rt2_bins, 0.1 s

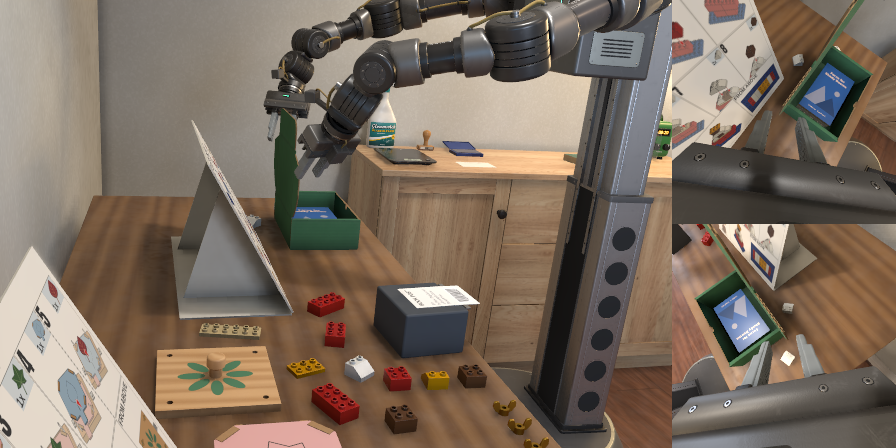R 705 -189 196, 23 58 -78, 93 -36 0, 35. L 680 189 196, 30 -55 -78, -88 -48 0, 34. Base. Camera 881 1513 502, -19 -94 -30, -98 17 8

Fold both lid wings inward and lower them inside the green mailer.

0 130 135 119 129 128 128 174 131 123 119 127 127 129 176 128 128 128
